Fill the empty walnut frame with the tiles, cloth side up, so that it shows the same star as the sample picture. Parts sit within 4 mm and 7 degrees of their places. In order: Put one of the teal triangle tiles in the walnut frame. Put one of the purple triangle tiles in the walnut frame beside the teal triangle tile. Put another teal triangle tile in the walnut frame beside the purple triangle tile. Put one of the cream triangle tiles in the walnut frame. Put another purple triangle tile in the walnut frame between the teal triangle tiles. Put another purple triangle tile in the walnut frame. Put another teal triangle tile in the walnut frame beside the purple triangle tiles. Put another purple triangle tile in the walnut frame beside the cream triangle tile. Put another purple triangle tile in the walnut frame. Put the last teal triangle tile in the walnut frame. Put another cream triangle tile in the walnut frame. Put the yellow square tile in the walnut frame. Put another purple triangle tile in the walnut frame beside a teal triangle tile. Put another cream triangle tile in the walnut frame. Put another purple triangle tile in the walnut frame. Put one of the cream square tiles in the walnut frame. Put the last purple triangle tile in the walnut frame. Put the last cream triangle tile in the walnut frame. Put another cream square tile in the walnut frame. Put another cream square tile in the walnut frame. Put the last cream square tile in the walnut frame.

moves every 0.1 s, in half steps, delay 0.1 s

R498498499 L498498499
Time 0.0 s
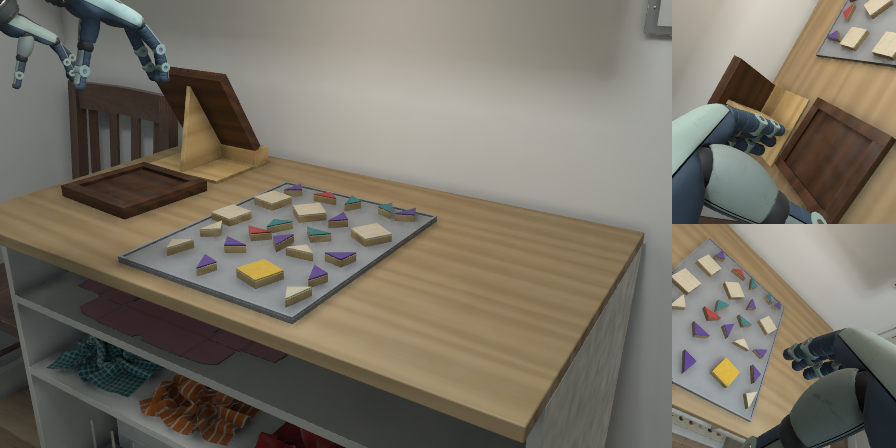C523 R431547466500600500576500565081t513490603i518589604m503590605r489590602e397502386 L371564556500600500424501435081t513510603i518411604m503411605r489410602e286492530

hold
Li501500500r500509501
Lm501500500r500536496
Li502500500m502500500r502554473
Lr502544457
Lr502521462
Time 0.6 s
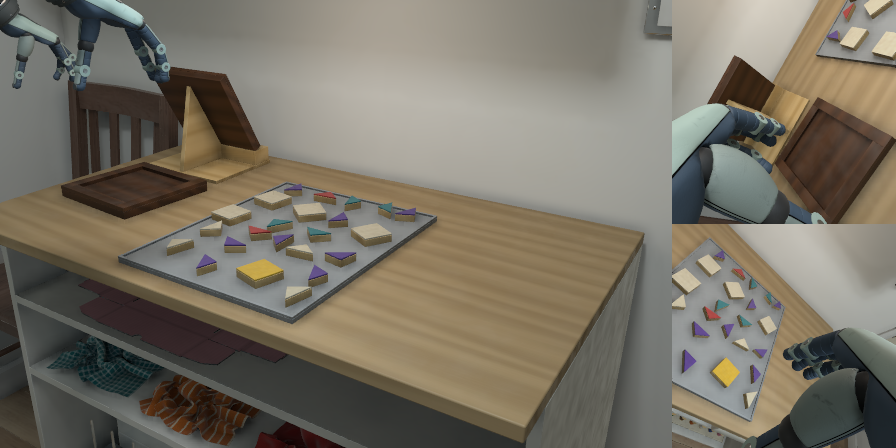C523 R431547466500600500576500565081t513490603i518589604m503590605r489590602e397502387 L371564556500600500424500435081t513510603i519411604m504411605r489446597e286492530

Lr501504480
hold
Lr500500496
Lr500499497 B502499498
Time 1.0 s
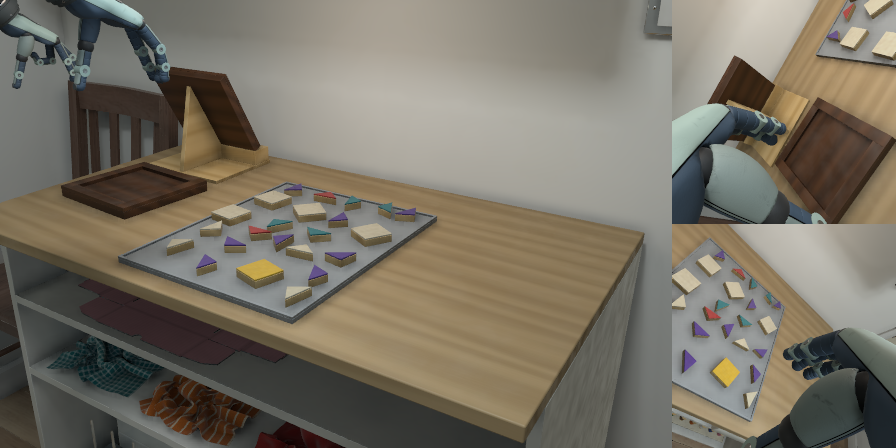C523 R431547466500600500576500565081t513490603i518589604m503590605r489590602e397502387 L371564556500600500424501435081t513511603i520411604m505411605r492467559e286492530

B508496494
B517491488
B525487482
B532483476
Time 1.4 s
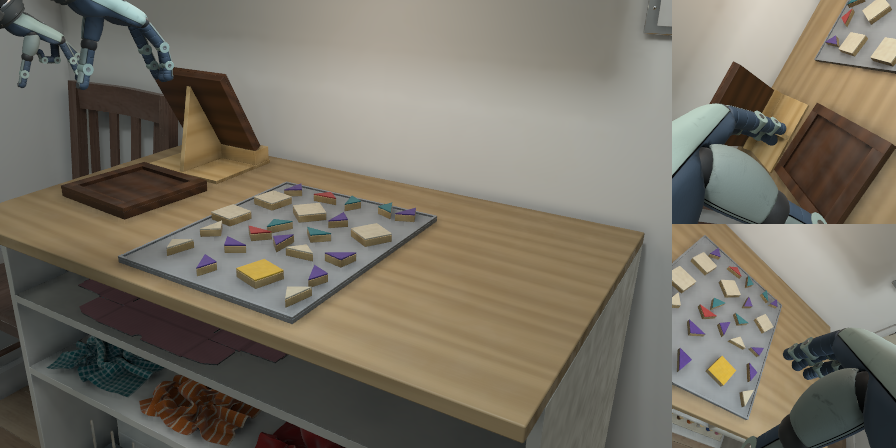C523 R434546465500600500577500564081t513490603i518589604m503590605r489590602e400502386 L376564555501600500423501437081t513511603i520411604m505411605r492466556e292492531

B539479471
B545476467
L497498495 B549473463
B553471460
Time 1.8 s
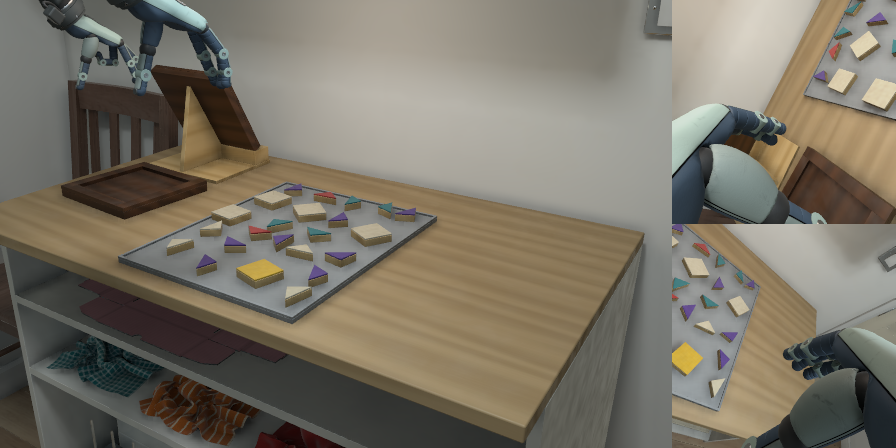C523 R455547458500600500582500557081t513490603i518589604m503590605r489590602e413502382 L404564553500600500418500443081t513511603i520411604m505411605r492466556e317492535

B555469459
B556469458
B556468457
B555470459
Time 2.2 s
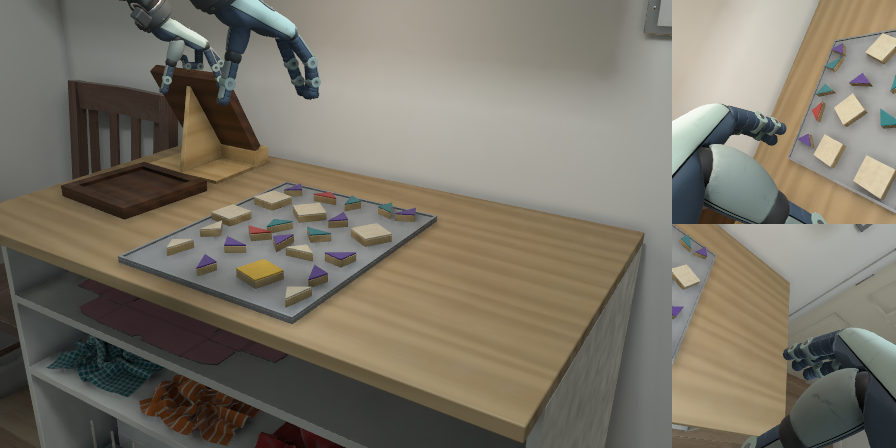C523 R482547443500600500588500547081t513490603i518589604m503590605r489590602e432502373 L443564544500600500412500453081t513511603i520411604m505411605r492466556e355492537

B552471462
B548474464
B543476467
B537480472
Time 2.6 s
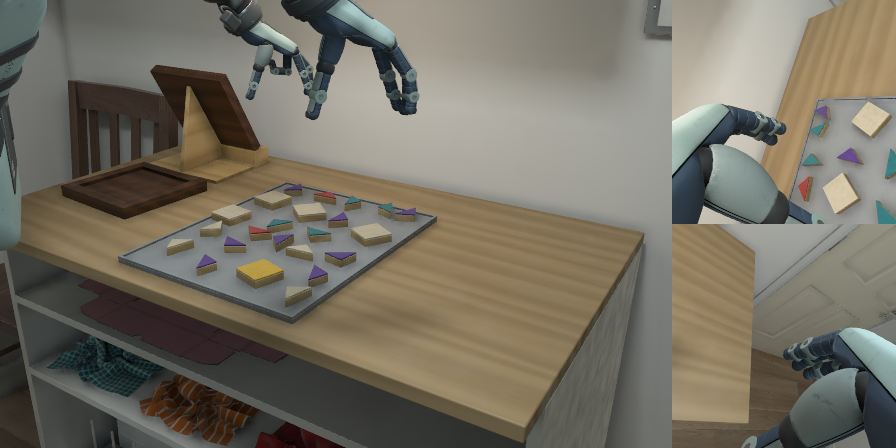C523 R507547426500600500593500536081t513490603i518589604m503590605r489590602e448502362 L480564531500600500407500464081t513511603i520411604m505411605r492466556e391492534

B530484478
R491496502 B523488483
B515492489
hold
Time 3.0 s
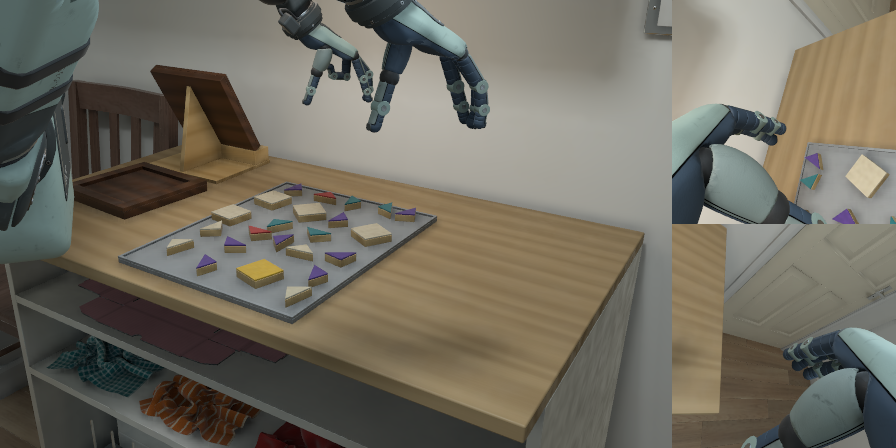C523 R521547415500600500596500530081t513490603i518589604m503590605r489590602e457502355 L501564520500600500404500471081t513511603i520411604m505411605r492466556e412492531

hold
hold
L495498505500486500500t500497501i500506501m500503500 B500500500
L500502508500470500500t500494501i500509501m500507500
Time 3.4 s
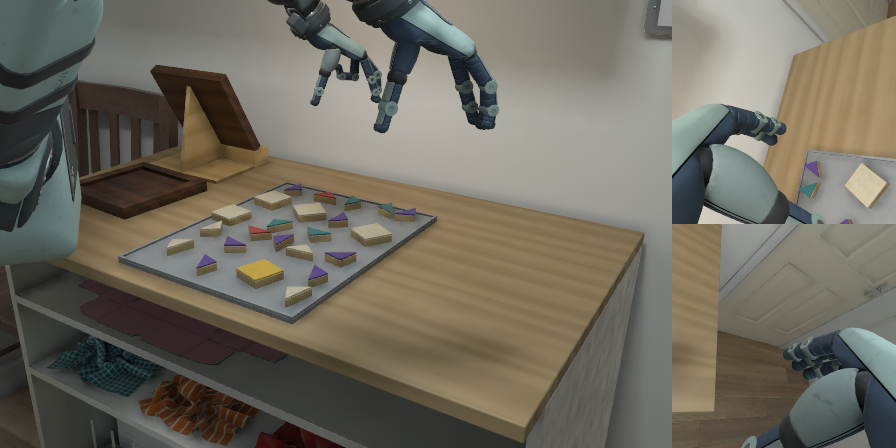C523 R521547414500600500596500529081t513490603i518589604m503590605r489590602e458502354 L502564520501600500404501471081t513511603i520411604m505411605r492466556e414492530

L497502518500454500500t500491501i500511501m500510500
L487500530500444500500t500489500i500510500m500511500
L477498543500440500500t500489500i500511500m500511500
L474500553500438500500t500489500i500511500m500511500
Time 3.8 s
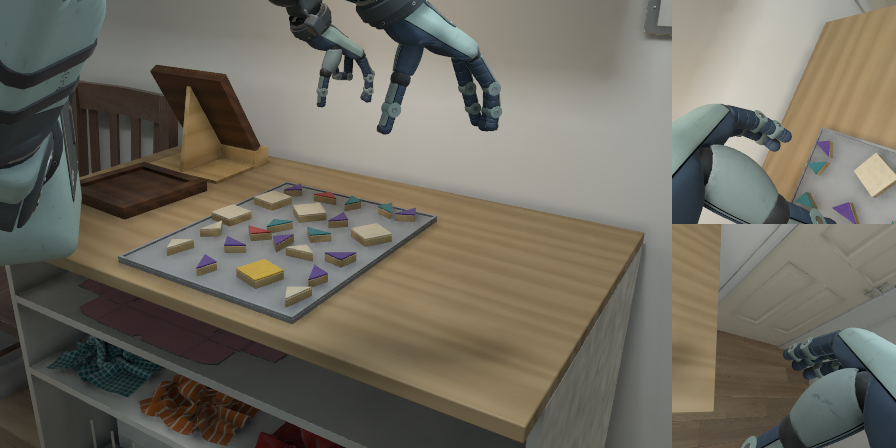C523 R522547413500600500596500529081t513490603i518589604m503590605r489590602e459502354 L502565522500600500414500448070t513503605i520422606m505419605r492466556e418490524

L472502561500436500500t500494500i500504500m500510500
L474502563502438501500t500494500i500504500m500505500
L473502567502438501500t500496500m500504500
L470502570500438500500t500496500
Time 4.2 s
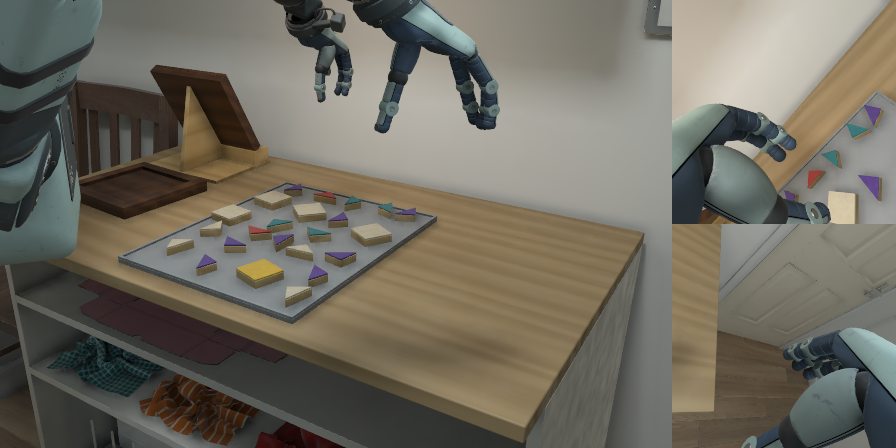C523 R521547413500600500596500529081t513490603i518589604m503590605r489590602e459502354 L497565534500600499446500416048t513492604i520432606m505432605r492466556e422490520

L463504577500436500500t500494499i500503499m500504499r500500499
L462504583502438501500t500499500i500501500m500501500e532516488
L463504587502438501500t500499500e537516481
L462502591500438500500e540524484
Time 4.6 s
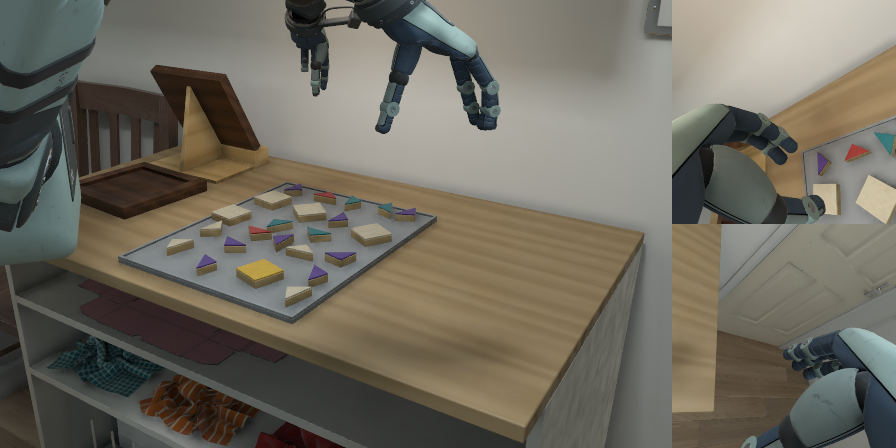C523 R522547414500600500596500529081t513490603i518589604m503590605r489590602e459502354 L490566552500600500495500400038t513486604i520435605m505436605r492466555e428493519

L458502596500438500500e545534496
L456504604500438500500e551544504
L454504610502440501500e555560518
L451504613502442501500e558578529
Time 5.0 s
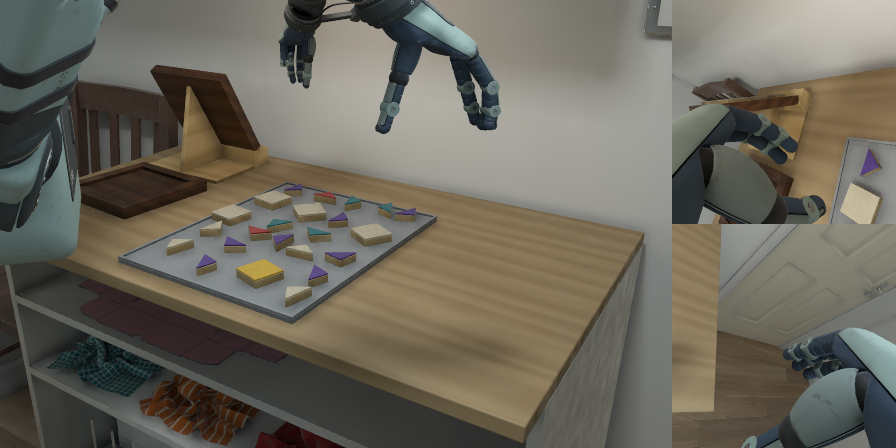C523 R522547413500600500596500529081t513490603i518589604m503590605r489590602e459502354 L483567569500600500535500406039t513487604i520435606m505435605r492466555e436499517

L449506614500446500500e557596539
L451504613501452498500e547610553
L457502600502464499500
L463500587502472501500
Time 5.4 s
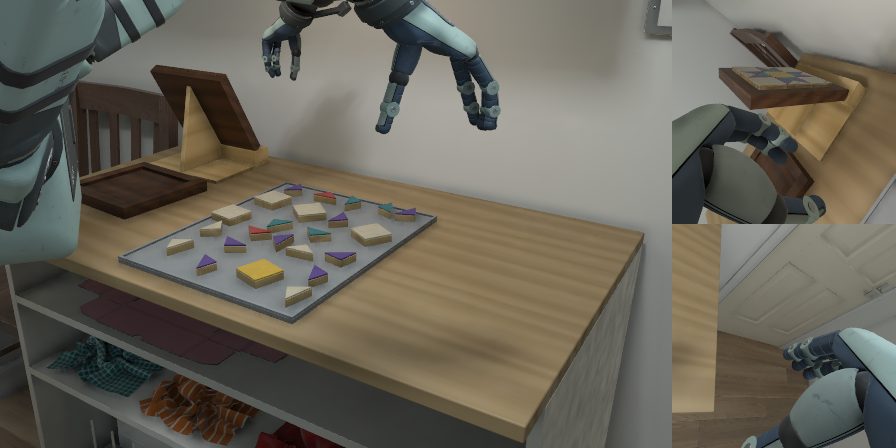C523 R522547414500600500596500529081t513490603i518589604m503590605r489590602e459502354 L473568596500600499573499432039t513487604i520435606m505435605r492466555e447518526

L469500566500480500500
L475500545500486500500
L485498523
L495498505
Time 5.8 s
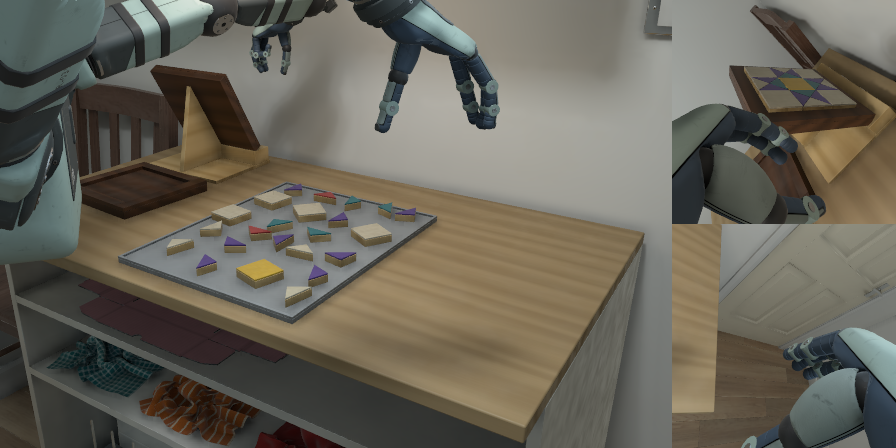C523 R522547414500600500596500529081t513490603i518589604m503590605r489590602e459502354 L466569612500600499583500444039t513487604i520435606m505435605r492466555e446533538

hold
hold
hold
hold
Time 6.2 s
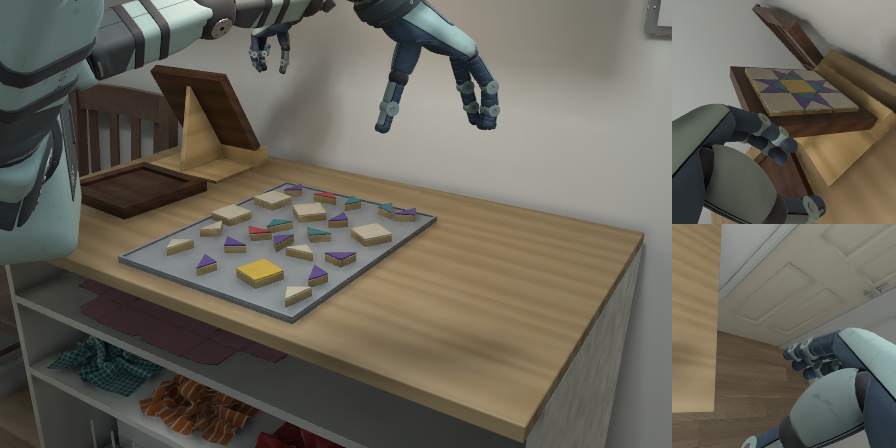C523 R522547414500600500596500529081t513490603i518589604m503590605r489590602e459502354 L466569613500600499583500445039t513487604i520435606m505435605r492466555e446533539

L495498496
hold
hold
hold
L505498491500514500500t500498500i500502500m500501500
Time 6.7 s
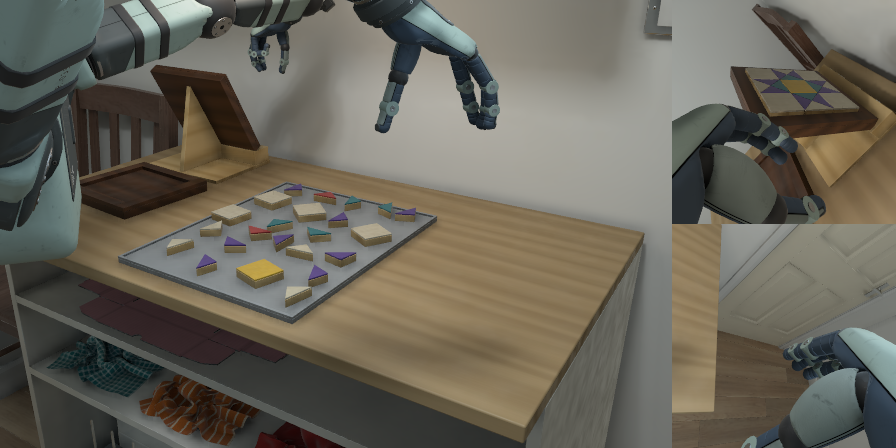C523 R522547414500600500596500529081t513490603i518589604m503590605r489590602e459502354 L466568612500600500583500445039t513487604i520435606m505435605r492466555e446533539

L516500480500532500500t500494499i500504499m500503499r500500499
L536514462500546500500t500499500i500501500m500501500r500500501
L553534444500556500500r500500501
L567550432502562501500
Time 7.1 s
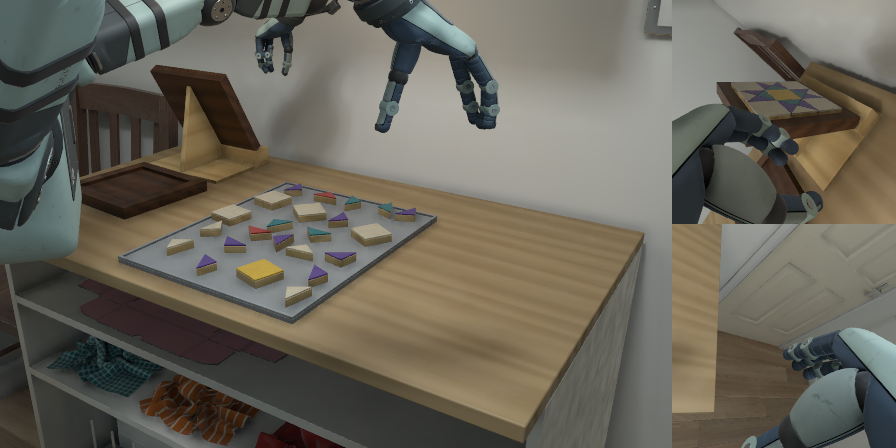C523 R522547414500600500596500529081t513490603i518589604m503590605r489590602e459502354 L470570609500600499571499429034t513483604i520437605m505437605r492466555e447526534

L577556426502564501500
L582562426500564500500
L581566427500560500500
L581570427501560498500
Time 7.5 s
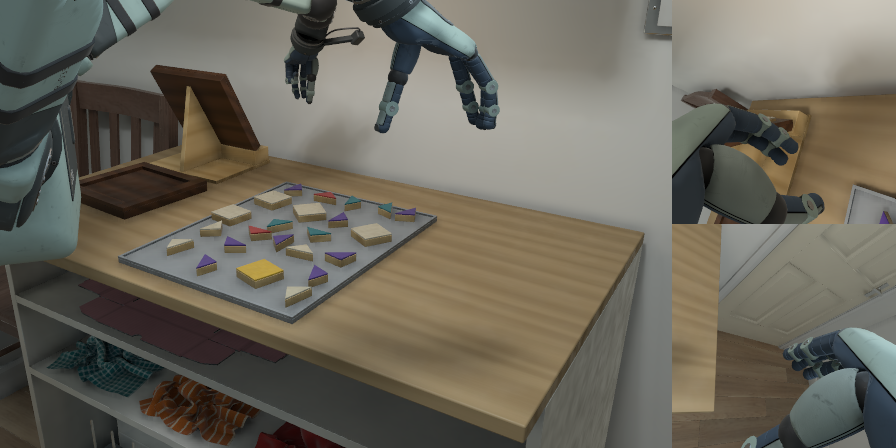C523 R521547414500600500596500529081t513490603i518589604m503590605r489590602e459502354 L486581594499600500532500405036t513485604i520436606m505436605r492466556e442514530

L580570429501558498500
L576570430500558500500
L576572430498558499500
L573574433498560499500
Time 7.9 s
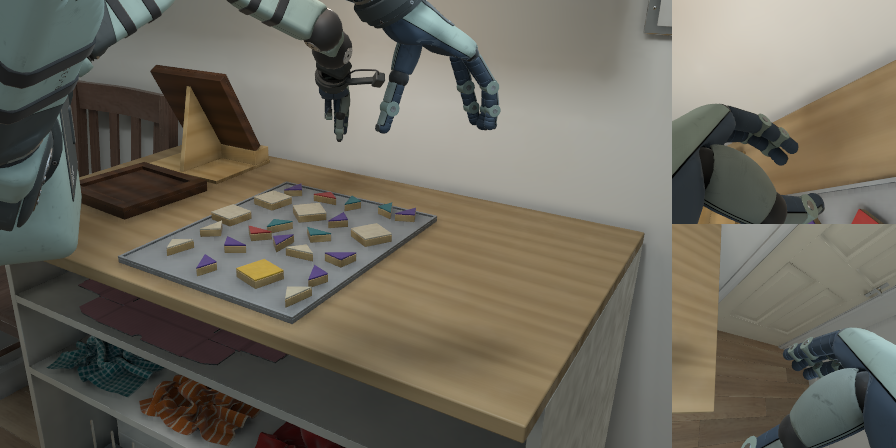C523 R522547414500600500596500529081t513490603i518589604m503590605r489590602e459502354 L503596579500600501489501401036t513485604i520436606m505436605r492466556e445515527

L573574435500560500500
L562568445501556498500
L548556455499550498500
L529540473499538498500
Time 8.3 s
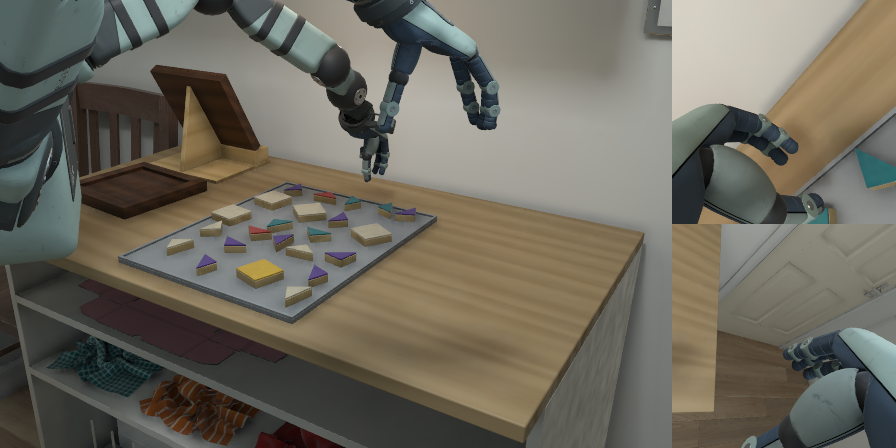C523 R522547413500600500596500529081t513490603i518589604m503590605r489590602e459502354 L519612565500600501448500414036t513485604i520436606m505436605r492466556e451523525

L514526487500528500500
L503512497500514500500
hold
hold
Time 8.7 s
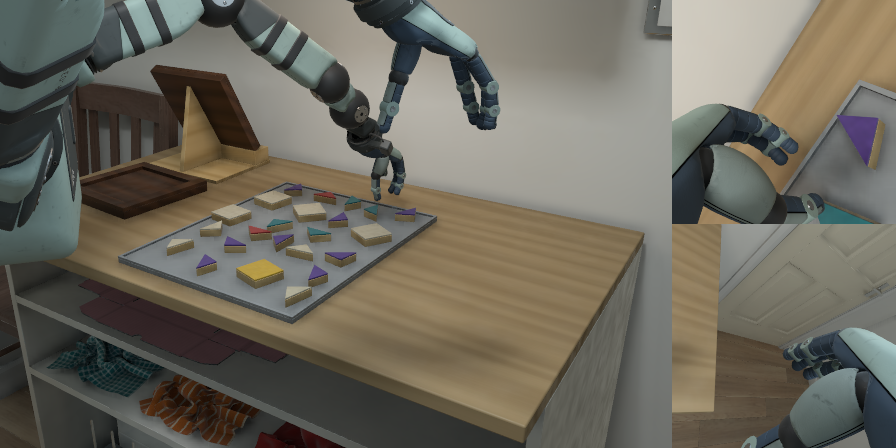C523 R522547414500600500596500529081t513490603i518589604m503590605r489590602e459502354 L523619561500600501431500427036t513485604i520436606m505436605r492466556e452527526

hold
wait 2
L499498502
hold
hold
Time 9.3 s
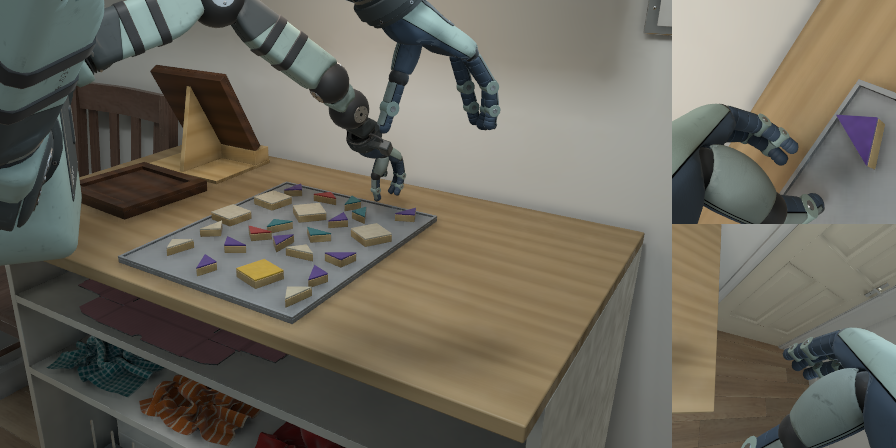C523 R522547414500600500596500529081t513490603i518589604m503590605r489590602e459502354 L523619561500600500432500427036t513485604i520436606m505436605r492466556e452527526

hold
L479488492
L463480483500498500500
L450484477500496500500
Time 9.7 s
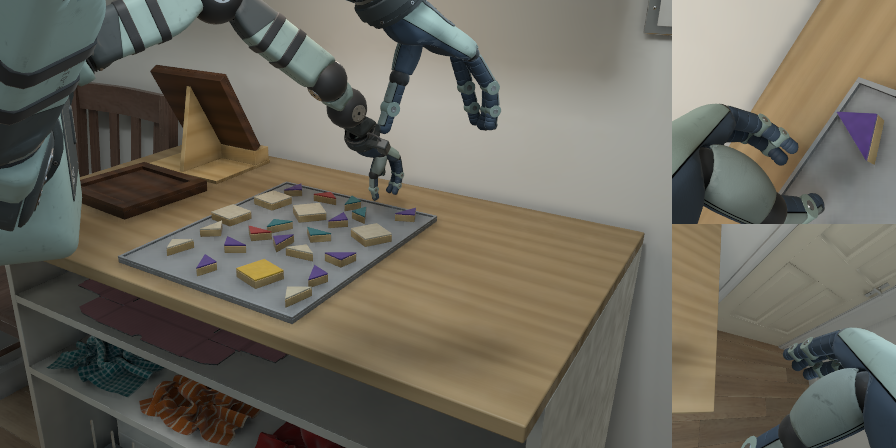C523 R522547414500600500596500529081t513490603i518589604m503590605r489590602e459502354 L521617560500600500432500427036t513485604i520436606m505436605r492466556e451526526

L445498474500496500500
L454510479500496500500
L469516485498496499500
L483512493
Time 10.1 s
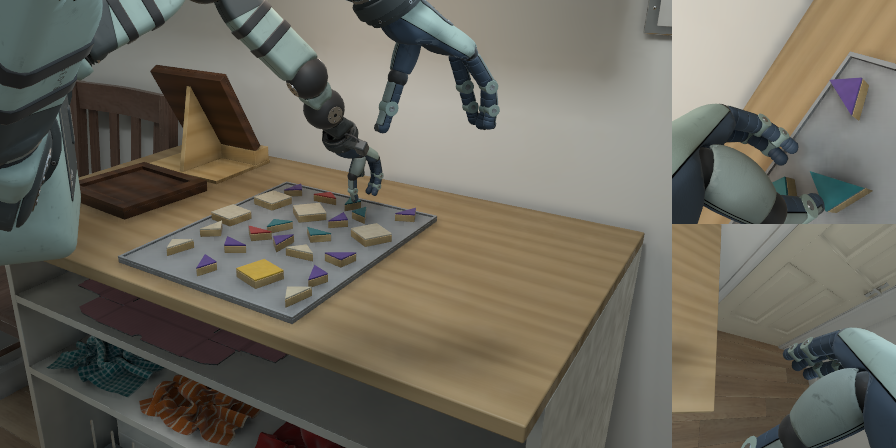C523 R521547413500600500596500529081t513490603i518589604m503590605r489590602e459502354 L512618555500600501434501425036t513485604i520436606m505436605r492466556e447518526

hold
L498500499
hold
L498500499
L498510499
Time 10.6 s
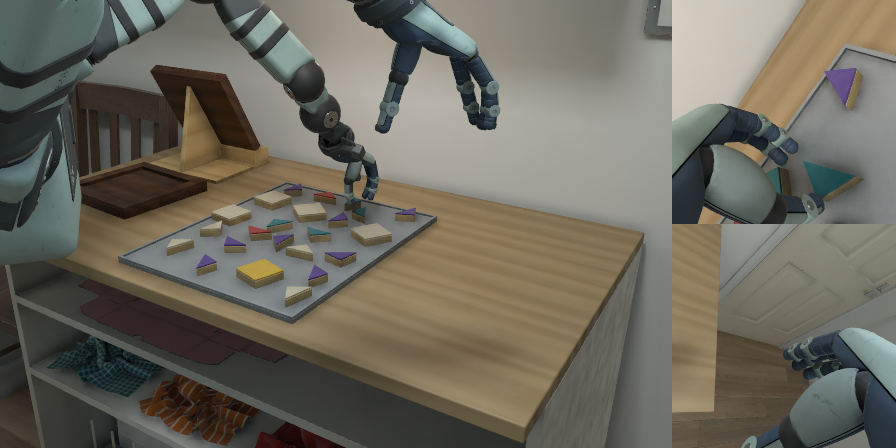C523 R522547414500600500596500529081t513490603i518589604m503590605r489590602e459502354 L510619555500600500434500425036t513485604i520436606m505436605r492466556e447518526

L498520499
L498524499
L499520502t500499500i500502500m500502500
L498516501t500496500r500500499
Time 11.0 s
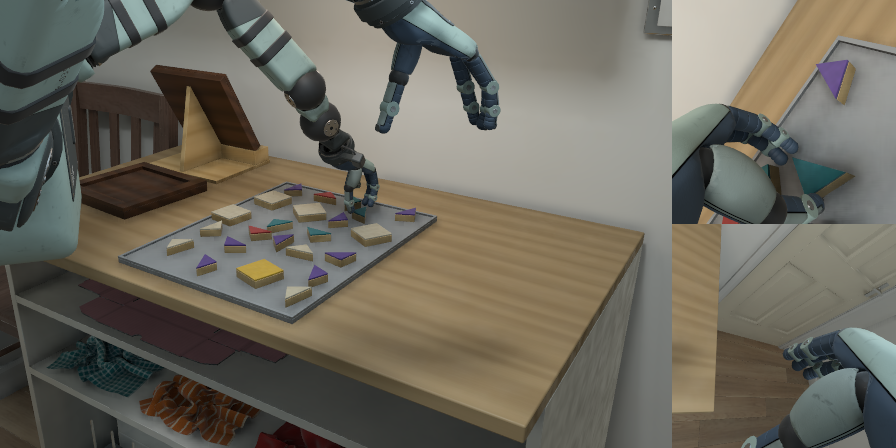C523 R522547414500600500596500529081t513490603i518589604m503590605r489590602e459502354 L511623555500600500434500425036t513485604i520436606m505436605r492466556e448521527

L498510499t500499500m500501500
Lt500496500i500504500m500504500
L498500499t500494500i500507500m500507500
Lt500491500i500510500m500510500r500500501
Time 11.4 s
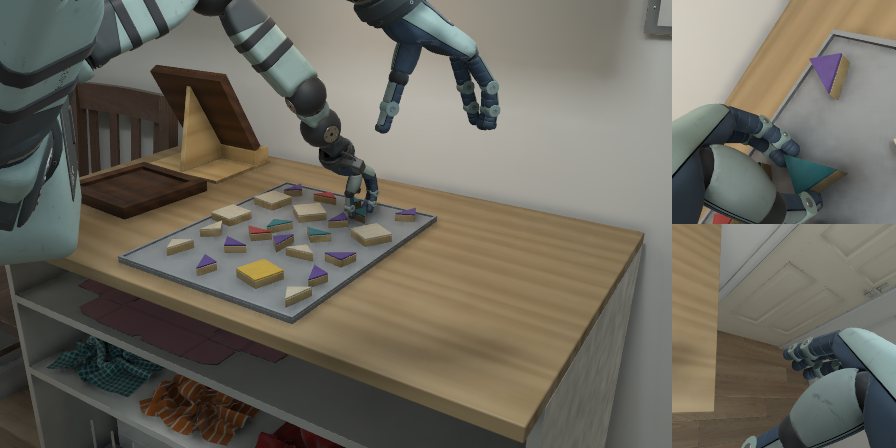C523 R522547414500600500596500529081t513490603i518589604m503590605r489590602e459502354 L511625555500600500434500425030t513482604i520440606m505439605r492466555e449523527

Lt500498500i500501500m500505500
Lt500502500m500505500
Lt500495499i499505499m500501499r500500499
Lt500493499i499507499r500500498
Lr500500497
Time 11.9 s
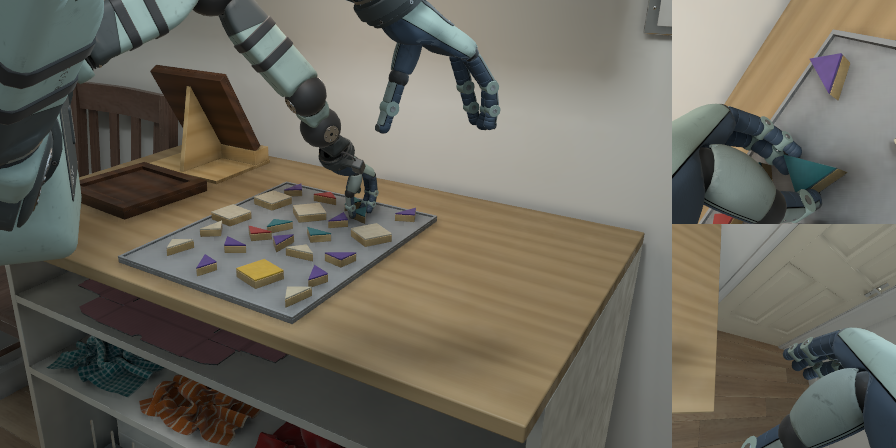C523 R522547414500600500596500529081t513490603i518589604m503590605r489590602e459502354 L511625555500600500434500425025t513481605i520442606m505446606r492466556e449523527

L498490499t501494499i500505499
L498482499r500500498
L498470499r500499498
L493464502500498500500
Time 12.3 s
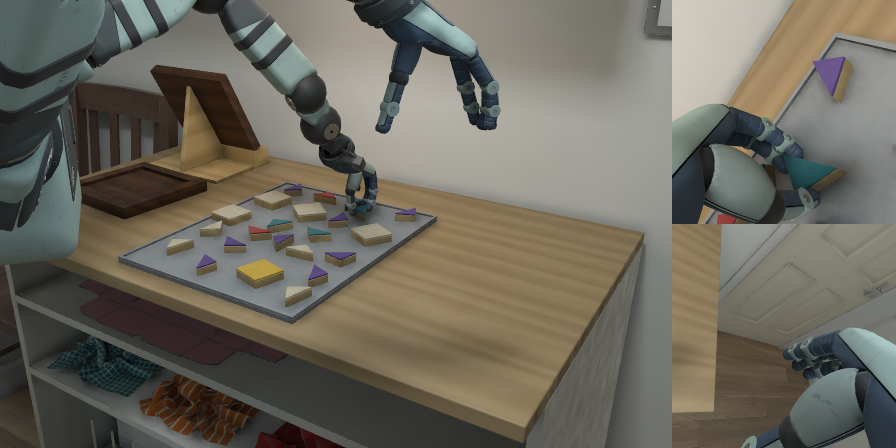C523 R522547414500600500596500529081t513490603i518589604m503590605r489590602e459502354 L511623555500600500434500425023t512480605i521444606m505445605r492466553e449522527

L476464512500488500500
L452470524500478500500
L421476536500472500500
L396482543500470500500
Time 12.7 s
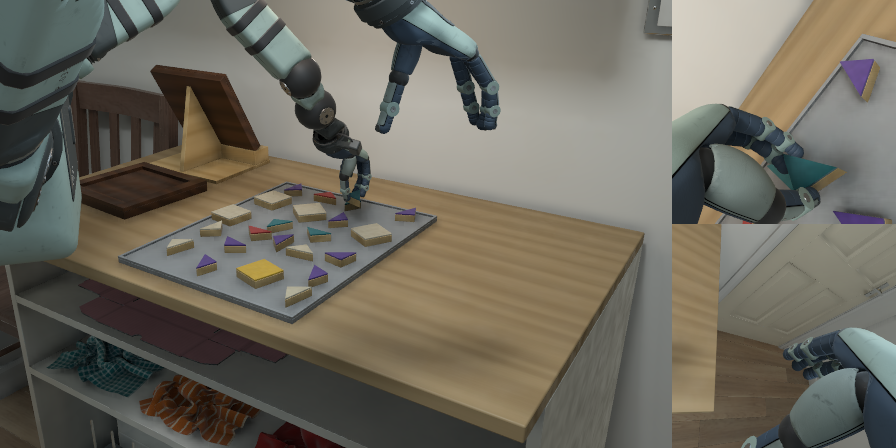C523 R522547413500600500596500529081t513490603i518589604m503590605r489590602e459502354 L508617556500600500439500421023t513480605i521444606m505445605r492465551e445516527

L381486545500470500500
L379490545500472500500
L375492543502474501500
L378494540501476502500
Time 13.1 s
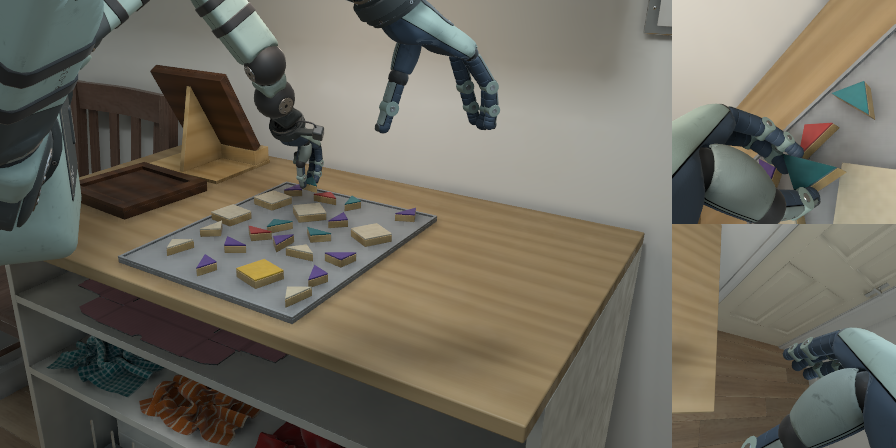C523 R522547414500600500596500529081t513490603i518589604m503590605r489590602e459502354 L486614565501600500457500410023t513480605i521444606m505445605r492465551e434508534

L376496540499476502500
L375496537500476500500
L374498535500478500500
L374498533500478500500
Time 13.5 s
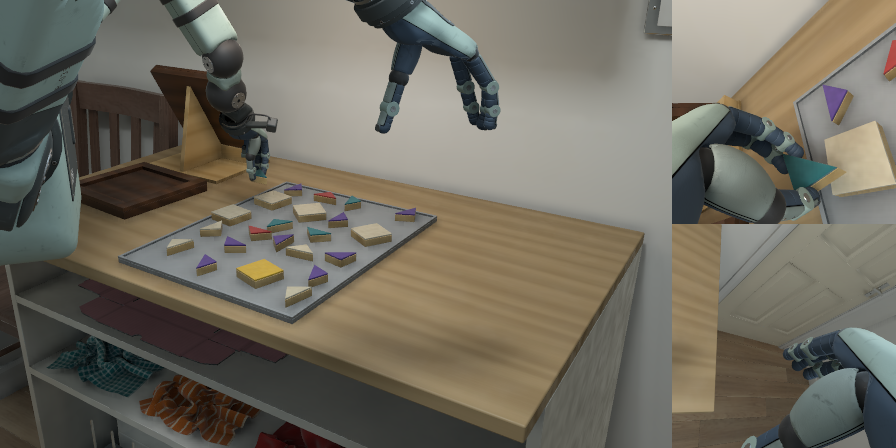C523 R522547414500600500596500529081t513490603i518589604m503590605r489590602e459502354 L457613576500600501476501403023t513480605i521444606m505445605r492465551e421503541

L375500529500478500500
L374500526500478500500
L373502522499478502500e456486500
L372502520499478502500e494482484
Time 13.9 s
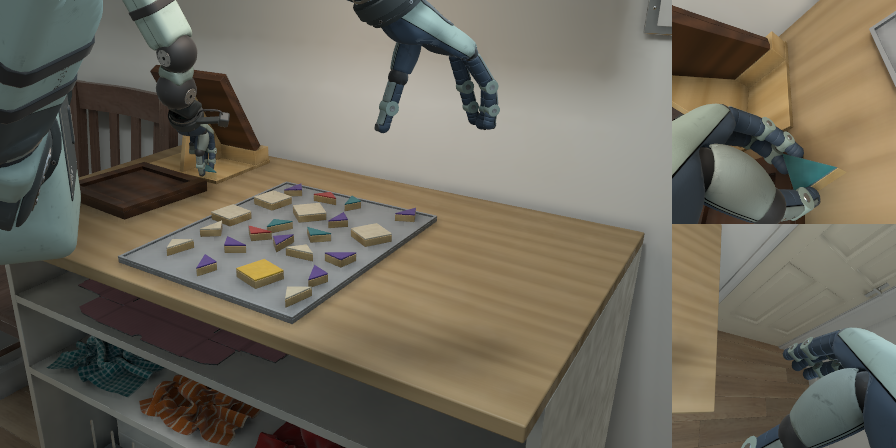C523 R522547414500600500596500529081t513490603i518589604m503590605r489590602e459502354 L430613583501600501492501400023t513480605i521444606m505445605r492465551e405501546

L375502516501476502500e518488482
L375504514502474501500e525500493
L388506507500476500500e526512503
L401506505500478500500e504514514
